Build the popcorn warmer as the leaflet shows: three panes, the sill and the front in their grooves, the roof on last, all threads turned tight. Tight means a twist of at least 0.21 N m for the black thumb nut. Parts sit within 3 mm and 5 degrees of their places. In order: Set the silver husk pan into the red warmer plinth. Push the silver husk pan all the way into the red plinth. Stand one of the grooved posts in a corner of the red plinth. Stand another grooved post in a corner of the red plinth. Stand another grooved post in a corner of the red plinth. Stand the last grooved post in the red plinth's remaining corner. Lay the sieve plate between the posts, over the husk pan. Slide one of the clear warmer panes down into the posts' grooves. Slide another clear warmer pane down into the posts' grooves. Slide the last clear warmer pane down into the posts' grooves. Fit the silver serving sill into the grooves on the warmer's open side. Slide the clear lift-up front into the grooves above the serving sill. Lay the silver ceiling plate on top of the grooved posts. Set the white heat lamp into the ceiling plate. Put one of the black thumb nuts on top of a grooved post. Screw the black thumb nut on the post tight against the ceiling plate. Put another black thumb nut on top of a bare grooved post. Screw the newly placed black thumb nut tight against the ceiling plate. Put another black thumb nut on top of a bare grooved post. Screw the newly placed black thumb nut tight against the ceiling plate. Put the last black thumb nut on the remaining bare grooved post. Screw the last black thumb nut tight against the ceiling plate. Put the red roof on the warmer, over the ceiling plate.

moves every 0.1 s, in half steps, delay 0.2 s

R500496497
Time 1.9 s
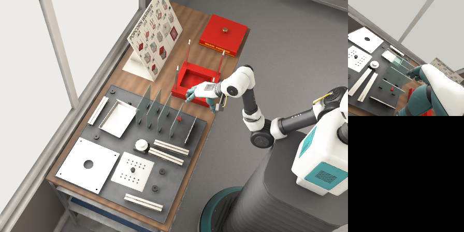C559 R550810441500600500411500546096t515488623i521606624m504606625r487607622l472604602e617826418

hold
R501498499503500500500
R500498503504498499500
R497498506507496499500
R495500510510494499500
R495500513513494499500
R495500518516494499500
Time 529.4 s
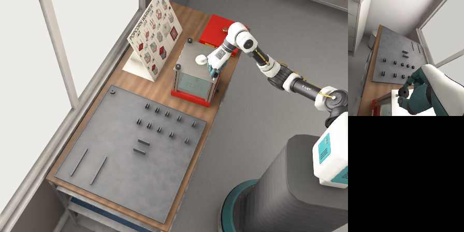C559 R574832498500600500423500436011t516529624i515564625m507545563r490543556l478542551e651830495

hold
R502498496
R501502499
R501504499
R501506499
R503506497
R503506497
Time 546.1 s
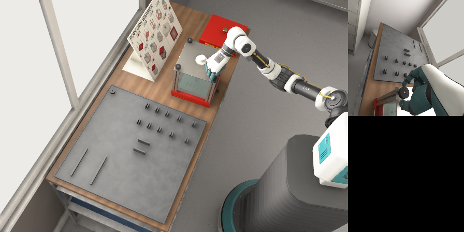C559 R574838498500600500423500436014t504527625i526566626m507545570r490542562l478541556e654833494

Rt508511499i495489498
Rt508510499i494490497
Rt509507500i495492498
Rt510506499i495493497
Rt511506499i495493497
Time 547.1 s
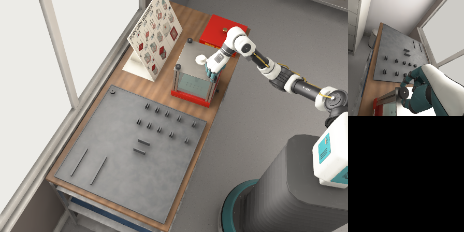C559 R574838498500600500423500436010t508529625i521564626m507545570r490542562l478541556e654833494

Rt508511497
Rt503499499i498502499
Rt501496499i499504499
Rt499496500i501504500
Rt494499500i507501500
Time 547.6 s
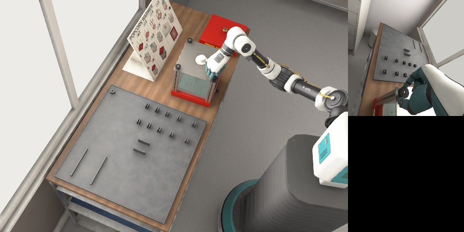C559 R574838498500600500423500436015t515526624i515567625m507545570r490542562l478541556e654833494

Rt488503500i512497500
Rt485507500i513494500
Rt489508500i509493500
Rt498509500i503492500
Rt506510499i497490498
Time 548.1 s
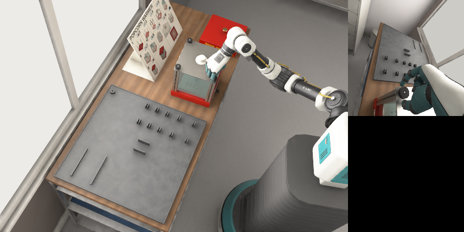C559 R574838498500600500423500436010t499529625i530563625m507545570r490542562l478541556e654833494

Rt509511499i494489497
Rt509506500i495493498
Ri495493498
Rt510505499i495494497
Rt510506498i494494497
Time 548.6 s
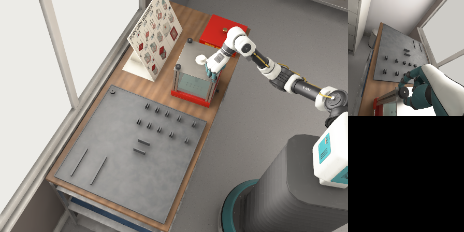C559 R574838498500600500423500436004t502534625i528559626m507545570r490542562l478541556e654833494

Rt511506498i493494497
Rt511507498i493493497
Rt511508497i494492497
Rt510510497i495491497
hold
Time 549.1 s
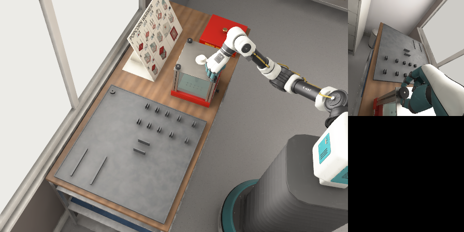C559 R574838498500600500423500436010t510529625i519563626m507545570r490542562l478541556e654833494

Rt504500500i498501500
Rt501497500i499504500
Rt501496500i500505500
Rt496498500i504503500
Rt490501500i510499500
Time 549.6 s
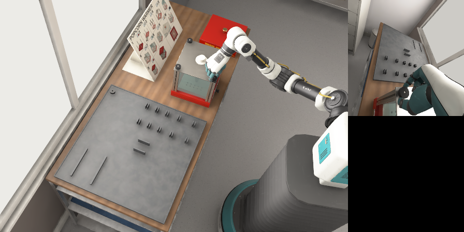C559 R574838498500600500423500436016t515526625i515567625m507545570r490542562l478541556e654833494

Rt485505500i514495500
Rt487507500i513493500
Rt494508499i505492499
Rt503510499i498491498
Rt508511499i494489498
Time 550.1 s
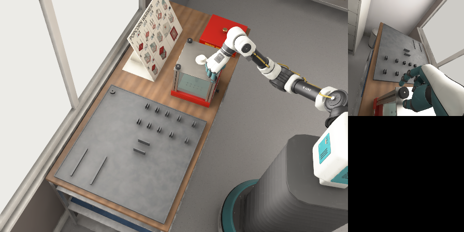C559 R574838498500600500423500436008t499531625i531562626m507545570r490542562l478541556e654833494

Rt510507500
Ri496493498
Rt509506499i495494497
Rt510505499i494494497
Rt511506498i494494497
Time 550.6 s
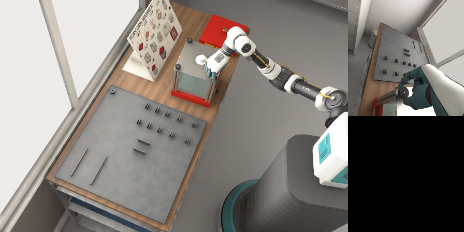C559 R574838498500600500423500436003t502534625i528559626m507545570r490542562l478541556e654832494

Rt511506498i493494497
Rt512508498i494493497
Rt511509497i494492497
Rt510510497
Rt505500500i496500500
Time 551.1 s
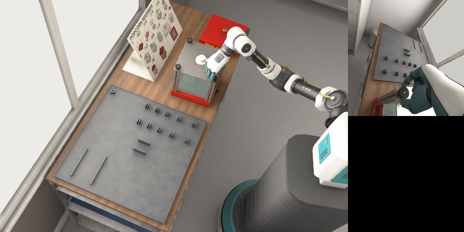C559 R574838498500600500423500436011t510528625i519564625m507545570r490542562l478541556e654833494

Rt503498500i498503500
Rt502496500i499505500
Rt499497500i502503500
Rt493500500i508501500
Rt487504500i513496500
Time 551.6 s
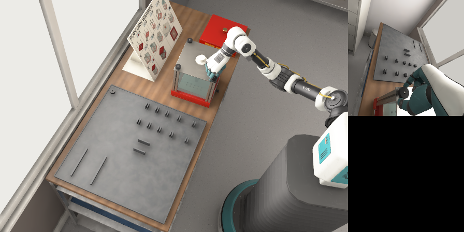C559 R574838498500600500423500436017t515524625i515568625m507545570r490542562l478541556e654833494

Rt486508500i514493500
Rt491508500i508492500
Rt499509499i501492499
Rt506510499i495490498
Rt508510499i494490497
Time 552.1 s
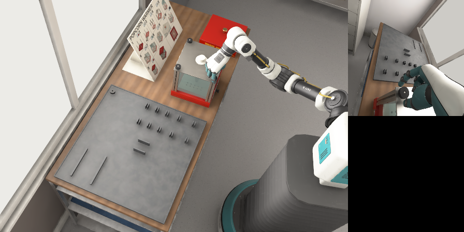C559 R574838498500600500423500436005t500533625i531560626m507545570r490542562l478541556e654833494

Rt509506500i495493498
hold
Rt510506499i495494498
Rt510506498i494494497
Rt511506498i493494497
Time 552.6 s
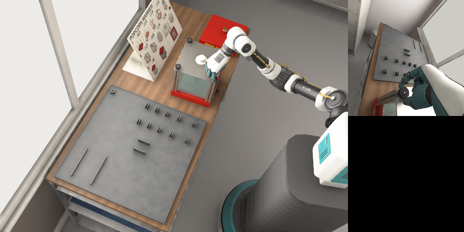C559 R574838498500600500423500436004t502533625i527560626m507545570r490542562l478541556e654833494

Rt512507498i493493497
Rt512509497i494492497
Ri495491497
Rt509511497
R503496497t504500500i498501500
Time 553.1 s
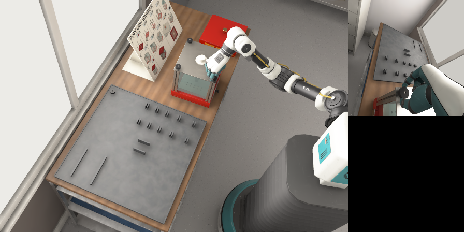C559 R574838498500600500423500436012t512528625i517564626m507545570r490542562l478541556e654833494

Rt502497500i500504500
Rt500497500i501504500
Rt495499500i506502500
Rt489502500i511498500
Rt485506500i514494500
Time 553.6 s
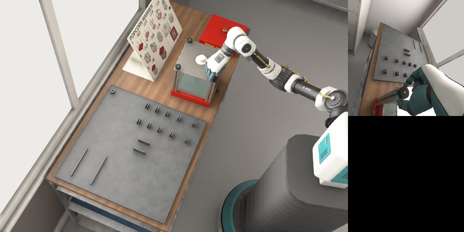C559 R574838498500600500423500436017t514524625i517568626m507545570r490542562l478541556e654833494

Rt488508499i510492499
Rt496509499i504492499
Rt504510499i497491498
Rt508510499i494490498
Rt509507500i494492498
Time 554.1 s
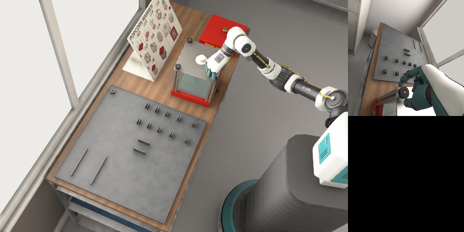C559 R574838498500600500423500436004t500533624i530559625m507545570r490542562l478541556e654833494

Rt509506500
Rt509506499i495493497
Rt511506499i495493497
Rt512507498i494493497
Rt512507498i493493497
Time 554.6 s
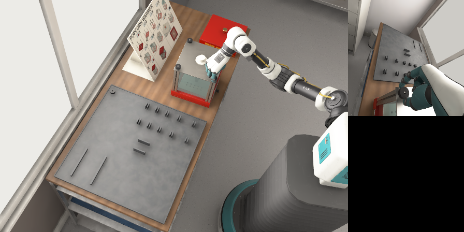C559 R574838498500600500423500436006t503532625i526561626m507545570r490542562l478541556e654833494

Rt512509498i493492497
Rt511510497i494491497
Rt510511497
Rt505500499i498500499
Rt502498500i499502500
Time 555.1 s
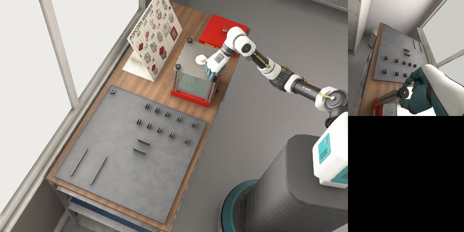C559 R574838498500600500423500436012t513528625i516565626m507545570r490542562l478541556e654833494

Rt501496500i500504500
Rt497498500i503502500
Rt491500500i509500500
Rt486505500i514496500
Rt486507500i513493500
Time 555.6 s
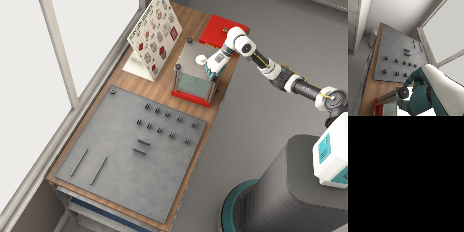C559 R574838498500600500423500436017t511524625i519568626m507545570r490542562l478541556e654833494

Rt493508499i507492499
Rt501509499i499491498
Rt507511499i494490498
Rt508510499i494490498
Rt509506500i495493498
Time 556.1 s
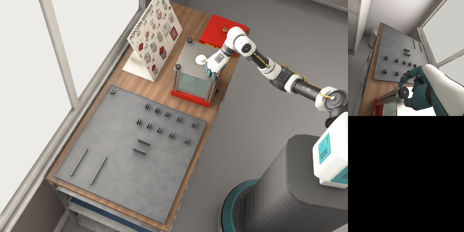C559 R574838498500600500423500436003t500534624i529559625m507545570r490542562l478541556e654833494

Rt510506500
Rt510506499i495494497
Rt510506498i494493497
Rt511507498i494493497
Rt511508498i494493497
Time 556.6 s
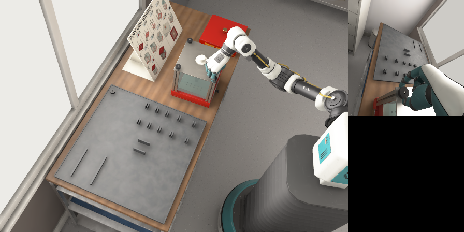C559 R574838498500600500423500436007t505531625i525561626m507545570r490542562l478541556e654833494

Rt510509497i494492497
Rt510510497i495491497
hold
Rt503498500i498502500
Rt501496500i499505500
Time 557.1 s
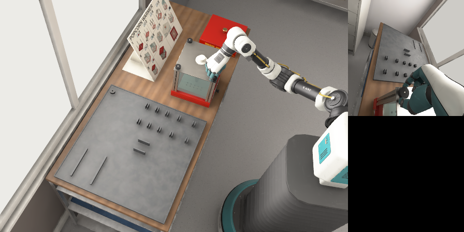C559 R574839498500600500423500436011t514528625i515564625m507544570r490542562l478541556e654833494

Rt499496500i501504500
Rt494499500i507502500
Rt487503500i512497500
Rt485507500i514494500
Rt490508500i510492500
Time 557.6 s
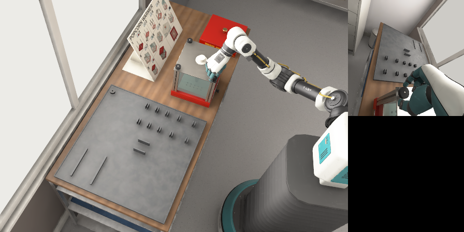C559 R574838498500600500423500436016t509525625i522568626m507545570r490542562l478541556e654833494

Rt498509499i503492499
Rt505510499i496490498
Rt508510499i493490497
Rt509506500i495493498
hold
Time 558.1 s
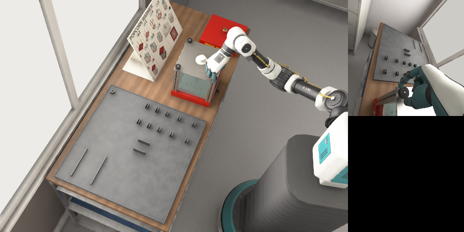C559 R574838498500600500423500436002t501535624i529558625m507545570r490542562l478541556e654833494

Rt510505499i496494498
Rt510505498i494494497
Rt511506498i493494497
Rt511507498i493493497
Rt511508498i494492497
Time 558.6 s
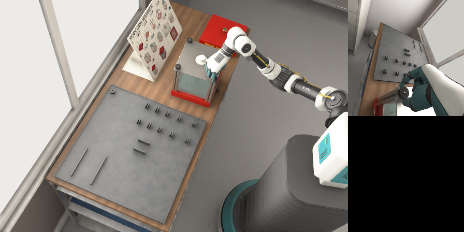C559 R574838498500600500423500436007t505531624i524562626m507545570r490542562l478541556e654833494

Rt511510497i495492497
hold
Rt504500500i497501500
Rt502497500i499504500
Rt501496500i500504500
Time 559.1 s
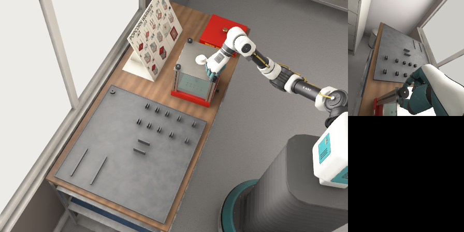C559 R574839498500600500423500436012t514528625i515565625m507545570r490542562l478541556e654833494

Rt496498500i504502500
Rt490501500i510499500
Rt486505500i514495500
Rt487507500i513493500
Rt494508499i505492499
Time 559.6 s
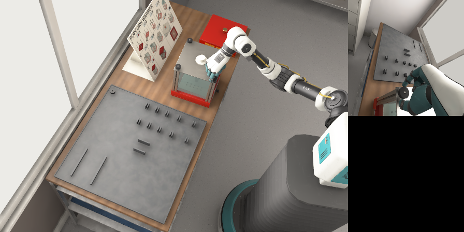C559 R574838498500600500423500436015t506526625i525567626m507545570r490542562l478541556e654833494

Rt502510499i498491498
Rt508511499i494489498
Rt510507500i495492498
Ri495493498
Rt509506499
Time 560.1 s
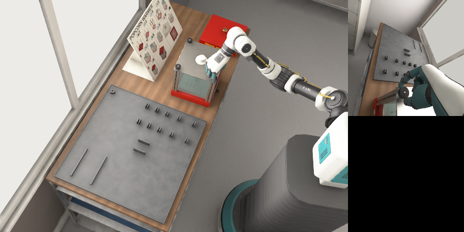C559 R574838498500600500423500436003t501534625i529558626m507545570r490542562l478541556e654833494

Rt510506498i495494497
Rt511506498i494494497
Rt512507498i493494497
Rt512508498i493493497
Rt511509497i494492497
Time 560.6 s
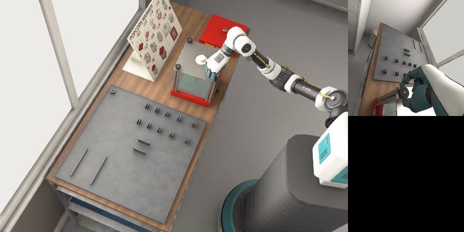C559 R574838498500600500423500436009t506530624i523562626m507545570r490542562l478541556e654833494

Rt510510497i496491497
Rt505501500i496500500
Rt503498500i498502500
Rt502497500i500504500
Rt499497500i503503500
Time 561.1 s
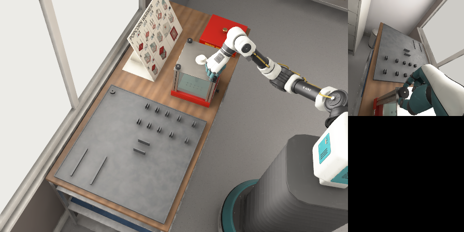C559 R574838498500600500423500436014t514527625i515566626m507545570r490542562l478541556e654833494

Rt492500500i508501500
Rt486504500i512496500
Rt485507500i513493500
Rt491508499i508492499
Rt500509499i501492499
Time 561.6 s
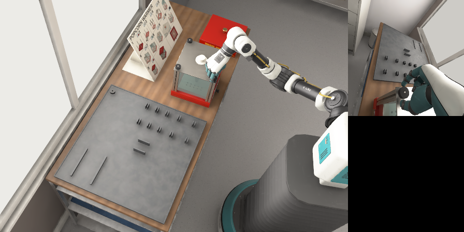C559 R574838498500600500423500436012t502527625i527565626m507545570r490542562l478541556e654833494

Rt507511499i496490498
Rt508510499i494490498
Rt509506500i495493498
hold
Rt510506499i495494497
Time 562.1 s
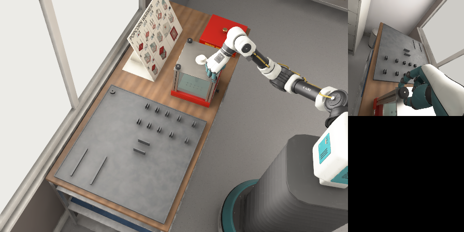C559 R574838498500600500423500436003t501534624i528559626m507545570r490542562l478541556e654833494

Rt511506499i494494497
Rt512506498i493494497
Rt512507498i493493497
Rt512509497i494492497
Ri495491497
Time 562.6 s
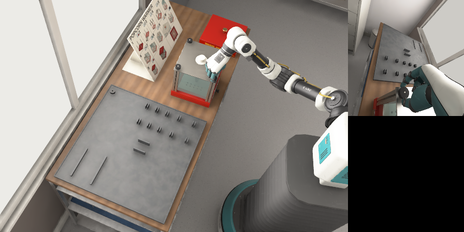C559 R574838498500600500423500436010t507529625i521563626m507545570r490542562l478541556e654833494

Rt509511497
Rt504500500i498501500
Rt503497500i500504500
Rt501497500
R502498496t496498500i506501500
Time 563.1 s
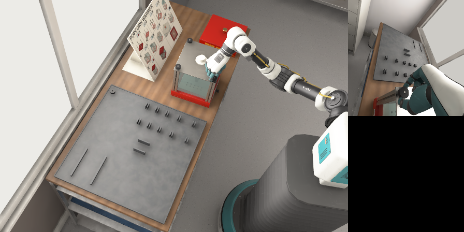C559 R574838498500600500423500436015t514526625i515567626m507545570r490542562l478541556e654833494

Rt489502500i511498500
Rt485506500i514494500
Rt488508499i510492499
Rt496509499i504492499
Rt504510499i498491498
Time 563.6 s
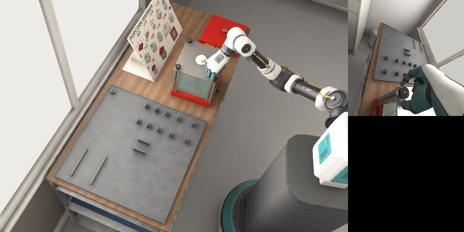C559 R574839498500600500423500436010t500529625i530563626m507545570r490542562l478541556e654833494

Rt508511499i494490498
Rt509507500i494492498
Rt509507500i495493498
Rt510507499i495493497
Rt511507498i495493497
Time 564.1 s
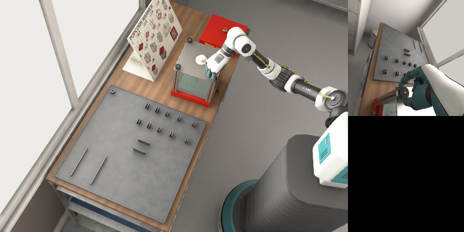C559 R574839498500600500423500436005t501533625i528560626m507545570r490542562l478541556e654833494

Rt512507498i494493497
R503496497t512508498i493493497
Rt512509498i493492497
Rt511510497i494491497
Rt509511497
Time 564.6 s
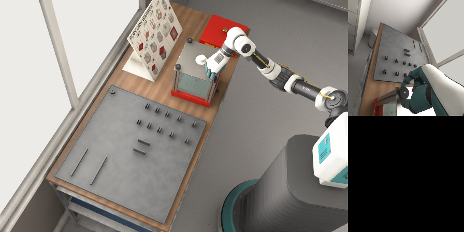C559 R574839498500600500423500436011t509529625i520564626m507545570r490542562l478541556e654833494

Rt504500500i498500500
Rt502497500i499503500
Rt501496500i500504500
Rt498498499i503503499
Rt491500500i509500500
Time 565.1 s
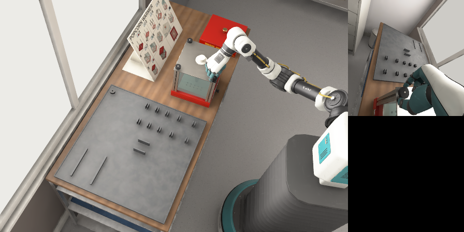C559 R574839498500600500423500436016t515525625i515567626m507545570r490542562l478541556e654833494

Rt486505500i513496500
Rt486507500i513493500
Rt493508499i507492499
Rt501509500i500491499
Rt507511499i495490498
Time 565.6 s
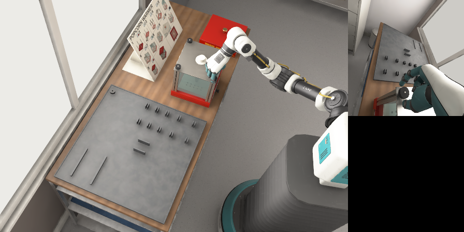C559 R574839498500600500423500436008t499530625i531562625m507545570r490542562l478541556e654833494

Rt508510499i494490498
Rt509507499i495493498
Ri495494498
Rt510506499i495494497
Rt510506499i494494497
